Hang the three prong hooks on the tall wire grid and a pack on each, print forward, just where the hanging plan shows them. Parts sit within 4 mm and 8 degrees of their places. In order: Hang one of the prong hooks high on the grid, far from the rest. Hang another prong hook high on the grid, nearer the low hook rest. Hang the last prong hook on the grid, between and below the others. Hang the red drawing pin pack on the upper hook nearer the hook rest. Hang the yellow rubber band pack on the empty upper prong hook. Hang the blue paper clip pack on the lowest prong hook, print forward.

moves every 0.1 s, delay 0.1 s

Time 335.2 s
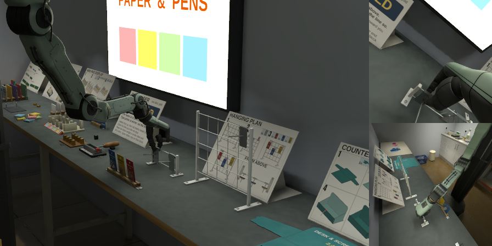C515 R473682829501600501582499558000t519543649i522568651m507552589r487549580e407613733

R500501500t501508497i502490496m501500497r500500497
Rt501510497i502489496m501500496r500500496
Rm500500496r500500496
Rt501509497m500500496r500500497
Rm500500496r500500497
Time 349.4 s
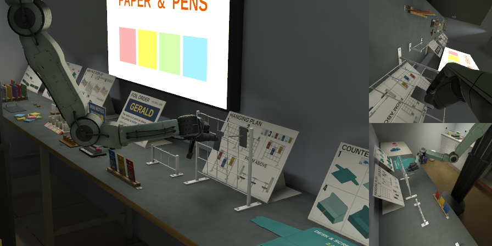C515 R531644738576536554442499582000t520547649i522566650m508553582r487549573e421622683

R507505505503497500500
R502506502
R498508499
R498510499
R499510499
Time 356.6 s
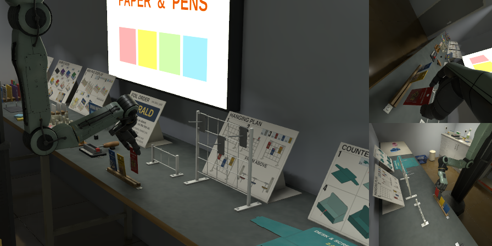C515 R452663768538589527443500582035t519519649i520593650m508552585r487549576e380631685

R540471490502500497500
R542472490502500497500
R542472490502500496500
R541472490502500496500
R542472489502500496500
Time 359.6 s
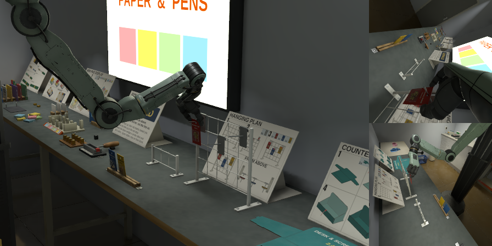C515 R514634765541587528443501582035t520519649i520593650m508552584r487549575e435612702

Rt500502500i500499500
R499501500501500499500t501500500i500499500
Rt500499500i500501500
R500500500t500499500
Rt500499500i500502500
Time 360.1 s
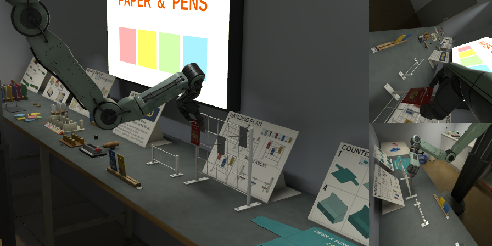C515 R514634765542586528443501582036t520518649i520594650m508552584r487549575e435612701

Rt500498500
Rt500496500i500503500
Rt500497500m500500502r500500502
Rm500500503r500500503
R499499499m500500504r500500504
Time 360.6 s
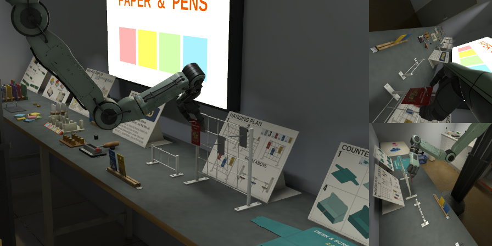C515 R514634765542586528443501582041t520515649i520597650m508552586r487549576e435612702

R493498495501500499500
R485497490502500497500
R475494484503500495500m499500501
R468494481505500494500
R462500489504500496500
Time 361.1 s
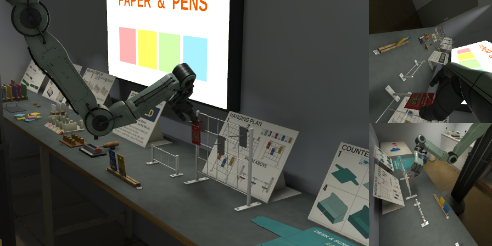C515 R506632760547582532443501582041t520514649i520597650m508552589r487549579e428617698

R458508500502500498500
R456514510500500500500
R456518517499500502500
R456518519499499503500
R456518518499499503500
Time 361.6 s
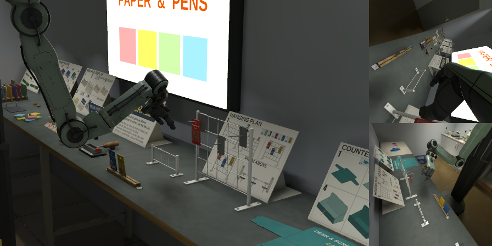C515 R482638763548581533444500583041t520514649i520597650m507552589r487549579e406627694

R456518517499500502500
R456518518499500502500
R456518518499500503500
R456518518499499503500
R456518518499499502500
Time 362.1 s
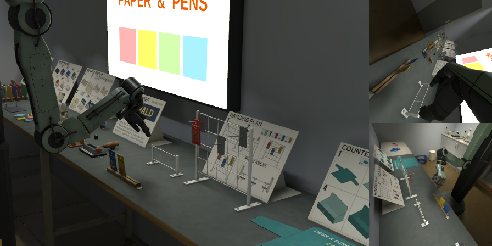C515 R458648773545584530444500583041t520514649i520597650m507552589r487549579e389631690

R457519518499500502500
R459521517499500503500
R464524515
R476530512500499502500
R488534508
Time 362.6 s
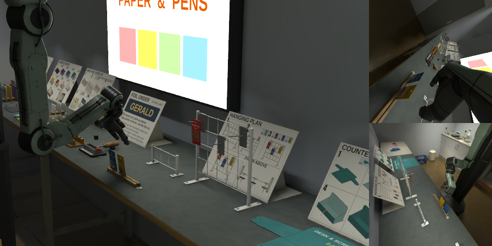C515 R436660782542586528444501583041t520514649i520597650m507552589r487549579e378631683

R497528504
R501520502
R502510500
R501503500500500500500
hold
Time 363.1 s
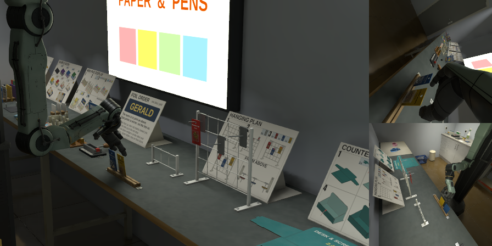C515 R434671784541587528443500582041t520514649i520597650m507552589r487549579e376631681

hold
R501504500
R501508500
R501510500
R501511500
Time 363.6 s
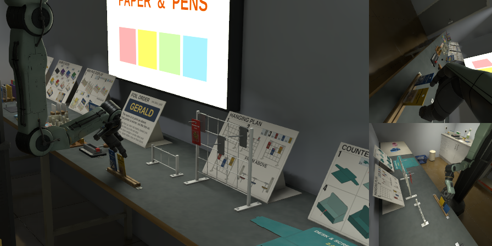C515 R435674784541587528443500582041t520514649i520597650m507552589r487549579e376631681

R502510500
R501509500
hold
hold
hold
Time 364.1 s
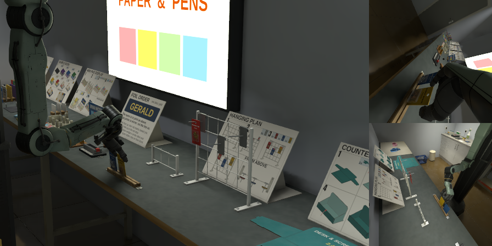C515 R435678784541587528443500582041t520514649i520597650m507552589r487549579e376631681

Rt500503500i500497500
Rt500507500i500493500
Rt500510500i500495500
Rt499504500i499495500
Rt500501499i500497499m500500499
Rt500500499m501500498r500500498
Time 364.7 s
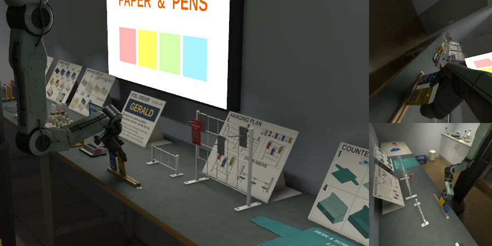C515 R435678784541587528443500582034t519519649i519593650m507552589r487549579e376631681

R501498501499500501500m501500497r500500497
R503494503498500503500t500503500m500500497r500500497
R505485503498499503500
R504475502498499502500
R509470495499500501500
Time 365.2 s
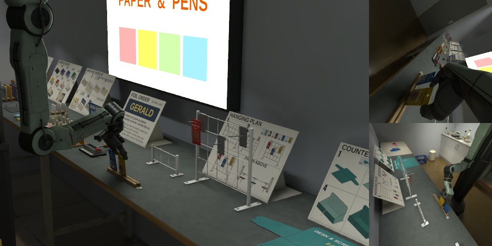C515 R436675785538589527443500582035t520518649i520592649m508552586r487549576e379631684

R519471485
R529476476501500499500
R535482470
R539486468500501499500
R539488468500501498500
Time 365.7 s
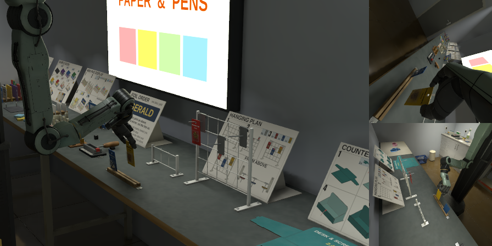C515 R448660775538588527442499582035t520519649i520593649m508552585r487549576e382631687

R538488467500500498500
R539487467501500498500
R539488468501500498500
R539488468500501498500
R539487467500501498500
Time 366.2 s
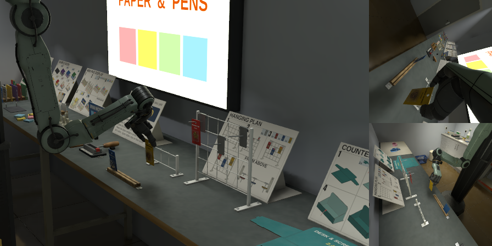C515 R469653758541586530442499582035t520519649i520593649m508552585r487549576e392630689

R539488467500500498500
R539488468500500498500
R539487468500501498500
R539487467500501498500
R538487467501500498500
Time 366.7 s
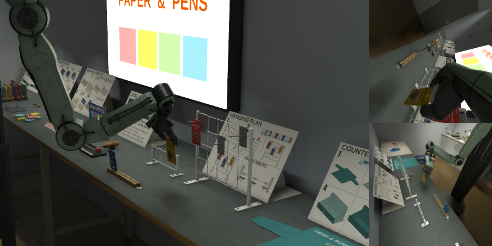C515 R491646739544584531443500582035t520519649i520593649m508552585r487549576e408627688

R538487468
R538487468500501498500
R538487468500501498500
R538488468501500498500
R538487468
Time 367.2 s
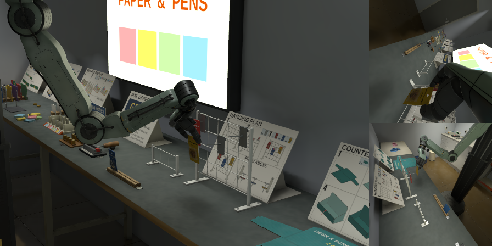C515 R512639721546582533443500582035t520519649i520593649m508552585r487549576e426619682

R538487469
R537488473499501500500
R535489480497501502500
R531491488496501504500
R524494494496500504500
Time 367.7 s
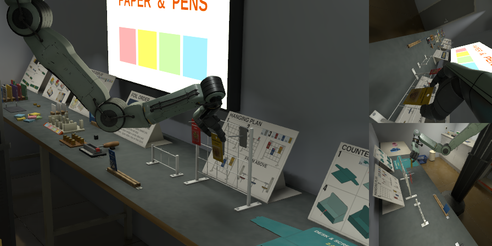C515 R533632706546583533443499582035t520519649i520593649m508552585r487549576e446605675

R514497498497500503500
R505498500
hold
R499499500499501499500
hold
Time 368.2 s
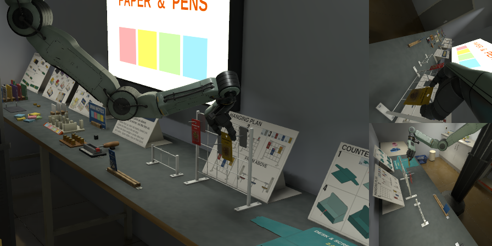C515 R540631704541586530442499582035t520519649i520593649m508552585r487549576e454597674

R500500500
R502501503
R503503508499500500500
R505504510
R506503508
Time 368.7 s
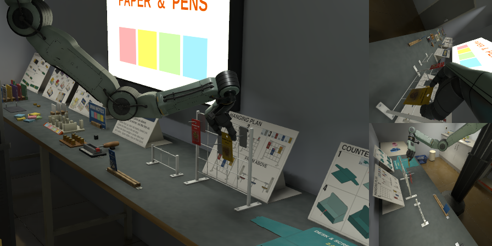C515 R540631705542586528443501582035t520519649i520593649m508552585r487549576e454597675

R507501506
R508501506
R510501507
R513502509
R513502510
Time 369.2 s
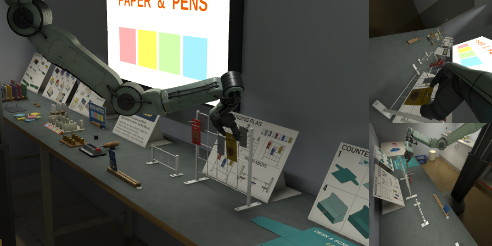C515 R546633710542586528443501582035t520519649i520593649m508552585r487549576e459592678

R511501509
R507501505
R503502501
R500502500
hold
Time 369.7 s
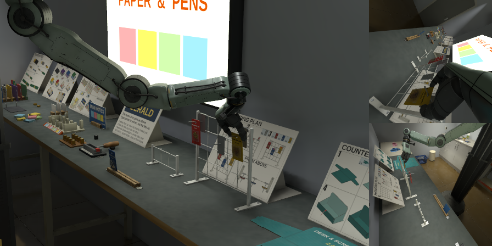C515 R550634713542586528443501582035t520519649i520593649m508552585r487549576e462588679

hold
hold
R500500500500500499500t500501500i500499500m500500499
R500500500501500498500t501500500i500501500m500500499
Rt500499500m500500501
